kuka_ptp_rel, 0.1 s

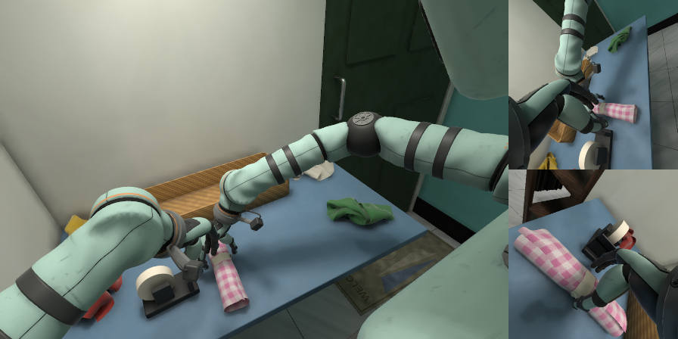R joints 100 15 -95 67 120 -46 -8, 501 147 825, -1 -9 -100, 10 99 -9, 64, tips 13 1 104, 18 78 105, 4 78 106. L joints 44 84 -18 139 110 -77 38, 387 199 981, 0 0 -100, -64 77 0, 30, tips 13 -18 105, 18 -61 106, 4 -61 105. Torso joints 197. Base. Camera 64 246 1370, 74 -37 -56, -49 -87 -8

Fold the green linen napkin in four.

R: PTP_REL {A1 0.98, A2 0.90, A3 -0.07, A4 1.18, A5 0.61, A6 0.30, A7 0.15}
L: GRIP(29.9)
